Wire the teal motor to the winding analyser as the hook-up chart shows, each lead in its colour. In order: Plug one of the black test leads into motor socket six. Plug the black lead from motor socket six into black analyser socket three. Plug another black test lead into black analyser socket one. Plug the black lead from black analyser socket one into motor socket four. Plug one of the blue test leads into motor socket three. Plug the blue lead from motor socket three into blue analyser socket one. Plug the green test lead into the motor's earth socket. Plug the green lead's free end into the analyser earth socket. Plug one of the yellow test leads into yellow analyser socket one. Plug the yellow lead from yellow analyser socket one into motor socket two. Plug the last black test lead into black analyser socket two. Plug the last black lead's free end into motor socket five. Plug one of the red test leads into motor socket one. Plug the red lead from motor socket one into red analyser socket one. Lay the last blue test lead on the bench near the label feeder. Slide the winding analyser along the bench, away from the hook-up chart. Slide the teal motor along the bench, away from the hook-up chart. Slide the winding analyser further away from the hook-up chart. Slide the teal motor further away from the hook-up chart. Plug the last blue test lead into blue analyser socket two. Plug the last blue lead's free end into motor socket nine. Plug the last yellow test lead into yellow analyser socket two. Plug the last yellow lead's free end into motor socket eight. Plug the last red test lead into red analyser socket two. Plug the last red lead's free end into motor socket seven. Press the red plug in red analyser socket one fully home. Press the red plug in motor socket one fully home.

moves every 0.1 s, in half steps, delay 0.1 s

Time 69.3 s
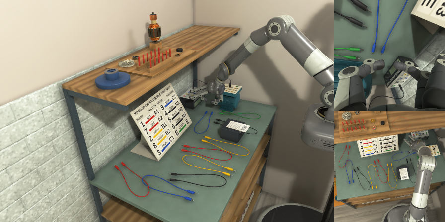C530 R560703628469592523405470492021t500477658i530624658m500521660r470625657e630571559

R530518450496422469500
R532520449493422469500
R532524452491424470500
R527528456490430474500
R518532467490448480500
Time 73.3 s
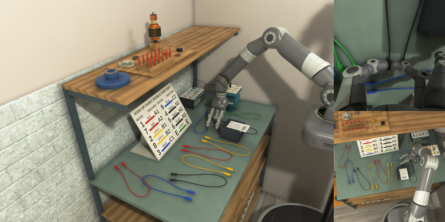C530 R573726609496600495446494416004t500485658i530618662m500513659r470615665e629585568

R489448515517540506500i500494504m500489495r500497502
R483438523523558514500i500496503m500488494r500497502
R479444530525568521500t500508496i500497502m500487493r500497502
R477452537523572525500
R476456541521572529500t500509495i500498502m500486492r500498502
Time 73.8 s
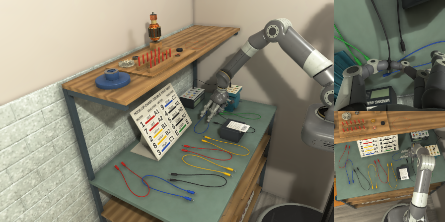C530 R569713615486598517413496452004t500485658i530611667m500512660r470611667e625571555

R474458543521572532500
R476460541520570536500t500510494i500497502m500484490r500497502
R474462540517568542500i500499500r500498501
R474460540515568546500m500483490
R474460540514566547500t500511494i500498501m500482489r500497501
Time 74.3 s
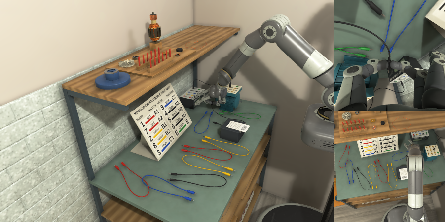C530 R562701628475585546407465514004t500485658i530608669m500512660r470608670e614568539

R473460538512562551500t500511493i500496502m500481488r500497502
R474460540510560556500
R475458544509558560500t500512493i500496502m500480487r500498501e488510492
R474460546509554563500t500513492r500497501e498508513
R475462550506550565500i500498502m500479486r500497501e506510527
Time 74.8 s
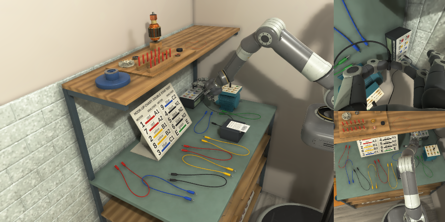C530 R554688640469565569459425552004t500485658i530604671m500512660r470604672e608571534

R472462555503546568500e511514539
R472462561501542569500t500514492i500497502m500477485r500498501e516520550
R469462567500538571500
R471468575498534572500t500515491m500476484r500497502
R470474582498530572500t500515490i500498501m500476482r500497502
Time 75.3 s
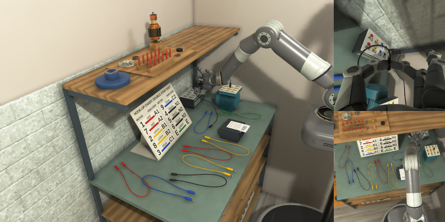C530 R547678655466545582529422555004t500485659i530601674m500512661r470602673e611575544

R469486588497526573500
R468498589496522572500t500516489i500497501m500474481r500497501
R469518588496516566500
R471540581496512561500i500497501m500473480r500497501
R477562567492508551500t500518488i500497501m500473481r500498501
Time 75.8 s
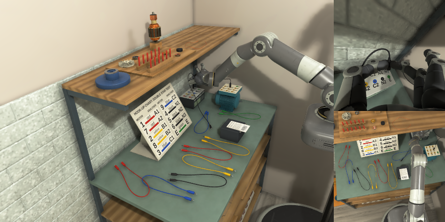C530 R537677681464524590585469542004t500485659i530598675m500512661r470597675e615600565

R484576550488506538500
R489572532492504524500
R492558518
R495536507
R497514500500498500500
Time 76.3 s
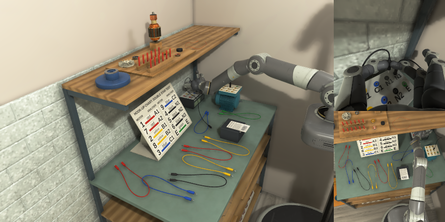C530 R534694692463521591592494539004t500486659i530595676m500512661r470595676e615622571

hold
R497500497500498500500
R499502499
hold
hold
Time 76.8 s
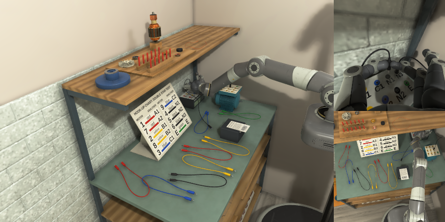C530 R533694691462521590592494540004t500486659i530595676m500512661r470595676e615622571

hold
Ri500510495r500510495
Ri500516491r500516491
Ri500516491r500516491
Ri500515490r500515490
Ri500514490r500514490
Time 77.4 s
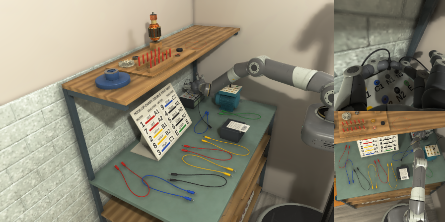C530 R533694691462521590592494540004t500486659i530612666m500512661r470612666e615622571

R501500501i500511491r500512491
Ri500508494r500509493
Ri500506496r500505495
hold
hold
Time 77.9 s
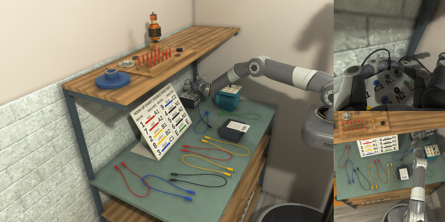C530 R533694692462521590592494540004t500486659i530626656m500512661r470625657e615622571

R500510494
R500520489
R499520493
R499510501
R498508504
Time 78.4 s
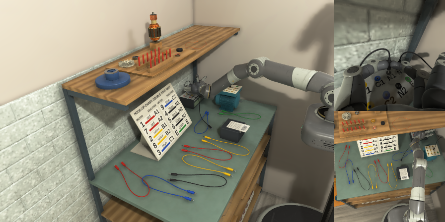C530 R533698691462521590592494540004t500486659i530625657m500512661r470626655e615625571

R498508504
R500508503
hold
R501502499
R502504496
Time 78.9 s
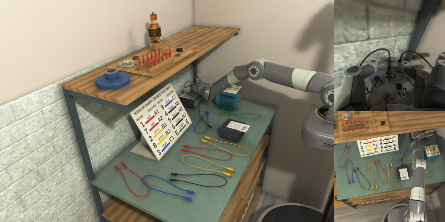C530 R533699691462521590591494540004t500486659i530625657m500512661r470626655e615627571

R505504490
R508502485
R508506488
R504508496
R503512500
